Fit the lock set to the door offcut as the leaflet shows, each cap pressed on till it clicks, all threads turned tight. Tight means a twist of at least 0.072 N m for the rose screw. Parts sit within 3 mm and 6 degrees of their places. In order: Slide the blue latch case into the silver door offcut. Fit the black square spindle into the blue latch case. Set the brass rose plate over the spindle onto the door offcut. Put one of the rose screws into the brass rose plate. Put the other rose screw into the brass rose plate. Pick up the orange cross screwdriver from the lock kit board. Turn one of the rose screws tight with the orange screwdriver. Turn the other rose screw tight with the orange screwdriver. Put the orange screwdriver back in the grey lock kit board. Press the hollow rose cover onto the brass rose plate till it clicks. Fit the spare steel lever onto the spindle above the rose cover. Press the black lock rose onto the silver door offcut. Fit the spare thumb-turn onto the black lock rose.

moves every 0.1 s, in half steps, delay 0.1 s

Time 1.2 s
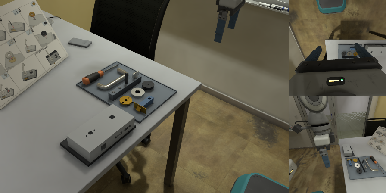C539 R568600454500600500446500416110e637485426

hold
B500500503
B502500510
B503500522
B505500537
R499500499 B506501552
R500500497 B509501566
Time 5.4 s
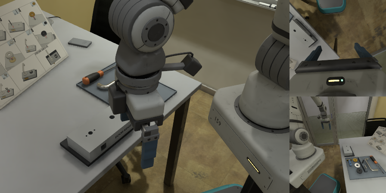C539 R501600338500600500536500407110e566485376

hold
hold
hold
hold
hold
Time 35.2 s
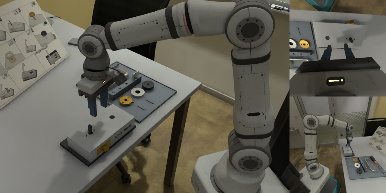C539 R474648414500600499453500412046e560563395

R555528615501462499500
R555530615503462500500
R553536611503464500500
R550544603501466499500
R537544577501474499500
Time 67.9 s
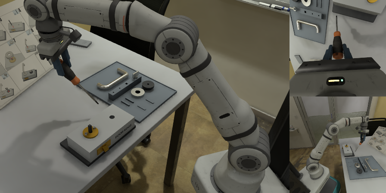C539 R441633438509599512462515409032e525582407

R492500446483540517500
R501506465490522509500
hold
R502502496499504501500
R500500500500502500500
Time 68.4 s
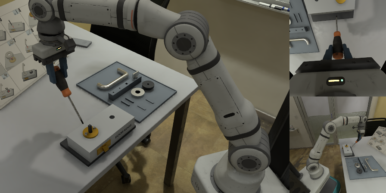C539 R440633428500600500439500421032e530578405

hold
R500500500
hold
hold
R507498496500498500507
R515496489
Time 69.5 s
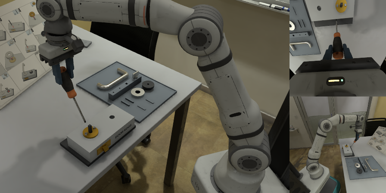C539 R448629422500600500439500421033e539572401

R536482471
R536482471
R537484472
R536490471
R536492471
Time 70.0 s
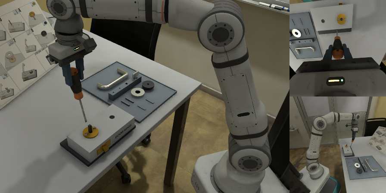C539 R457625415500600500439500421032e549567397

R530494476499500499507
R521496484
hold
hold
hold
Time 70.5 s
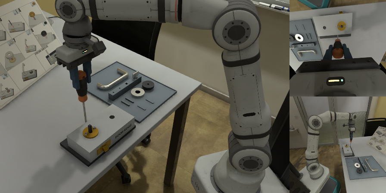C539 R462624412500600500439500421032e553565395

hold
hold
R499488501499500499490
R496478504499498499500
R495468507500486500500
R497464508501470501500
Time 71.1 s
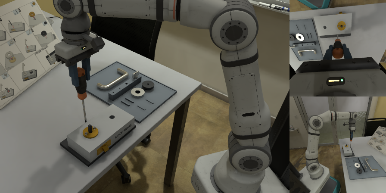C539 R461622412501600499440500420031e552565396

R504470504501448501500
R510482502500430500500
R516490499500420500500
R516494499500418500500
R516496499500416500500
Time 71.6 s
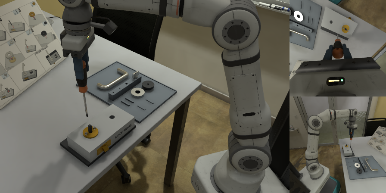C539 R463616413500600500491500400031e554565396

R516496499500416500500
R516496499500416500500
R517496498500418500500
R517498498500418500500
R516498499500416500500
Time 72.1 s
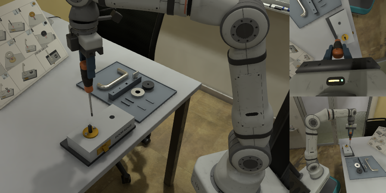C539 R467616413500600500561500421031e558563395

R516498499501416501500
R516498499500416500500
R517496498500416500500
R514498498500416500500
R516498497500418500500
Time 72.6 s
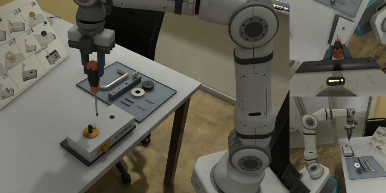C539 R471615412500600500600500491031e563562394

R516498499500422500500
R511498501500438500500
R508498500500456500500
R504500499500476500500
hold
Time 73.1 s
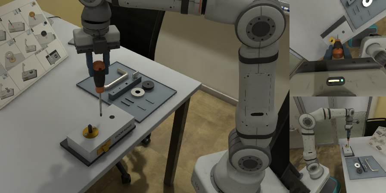C539 R474615412500600500592500538031e565561394

hold
hold
R500498500
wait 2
R495496488500498500500
R487494474500496500500
R481496458500492500500
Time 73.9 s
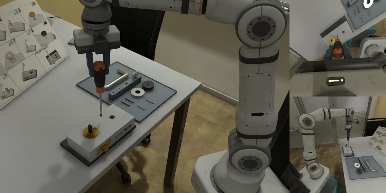C539 R474615412500600500592500540031e565561394

R479502452500490500500
R484506464
R491508481
R499504496497498500500
hold
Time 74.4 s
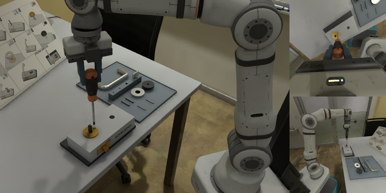C539 R470615403500600500589500545031e562562392

R500498500500500500500
hold
hold
hold
R500502500
R500510500
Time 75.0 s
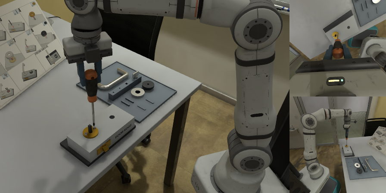C539 R470616402500600500589500545031e562562392

R500516500500508500500
R500512500500548500500
R500504500500590500500
R499504501500614500500
R500504500500620500500
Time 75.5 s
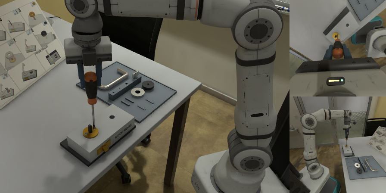C539 R470617402500600500599500515031e562562392

R500504500500622500500
R500504500500622500500
R499506501500622500500
R499506501500622500500
R500504500500620500500
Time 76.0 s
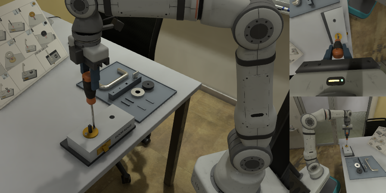C539 R470618402500600500552500414031e562562392

R500504500500620500500
R500504500500620500500
R499504501500622500500
R499504501500622500500
R499504501500620500500
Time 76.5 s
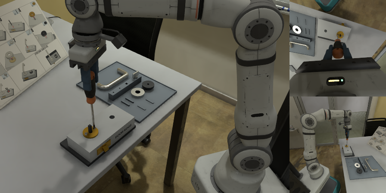C539 R470618402500600500450500414031e562562392

R500504500500620500500
R500504500500622500500
R500504500500622500500
R500504500500620500500
R500504500500620500500
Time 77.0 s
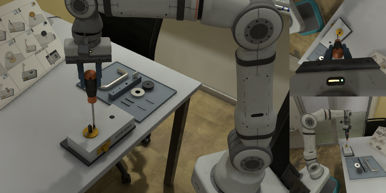C539 R470618402500600500400500492031e562562392

R500504500500622500500
R500504500500622500500
R499502501500612500500
R499496501500572500500
R500490500500522500500
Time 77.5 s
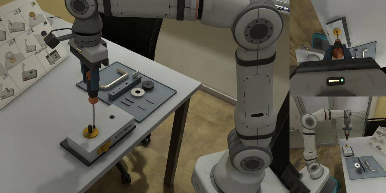C539 R470618402500600500443500582031e562562392

R500488500500458500500
R500494500500410500500
R500498500500386500500
R500500500500382500500
R500498500500380500500
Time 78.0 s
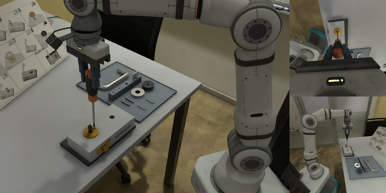C539 R470616402500600500411500545031e562562392

R500500500500380500500
R500498500500380500500
R500498500500380500500
R500500500500380500500
R500500500500380500500
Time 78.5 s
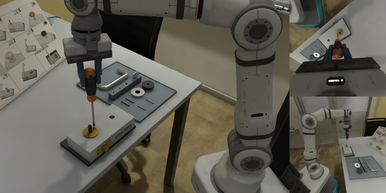C539 R470616402500600500418500443031e562562392

R500498500500380500500
R500500500500380500500
R500500500500380500500
R500498500500380500500
R500498500500380500500
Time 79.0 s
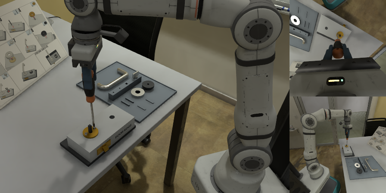C539 R470616402500600500500500400031e562562392

R500500500500380500500
R500500500500380500500
R500500500500380500500
R500498500501380501500
R500498500501380501500
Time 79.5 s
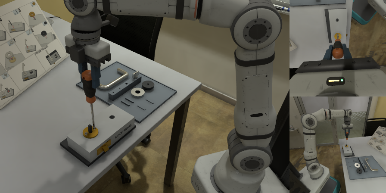C539 R469616402500600500588500452031e562562392

R501498499500380500500
R500502500500388500500
R500508500500428500500
R501512501500470500500
R501510499
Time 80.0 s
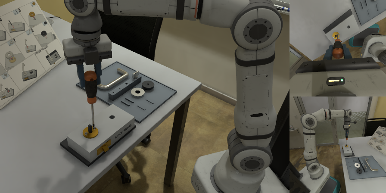C539 R470617402500600500590500544031e562562392

hold
R500504500
hold
R499504501500508500500
R500504500500548500500
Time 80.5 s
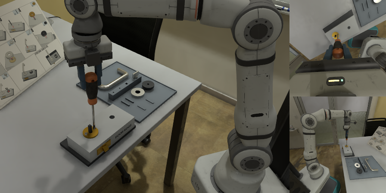C539 R470618402500600500589500545031e562562392

R500504500500592500500
R500504500500616500500
R499504501500622500500
R499504501500622500500
R500504500500622500500
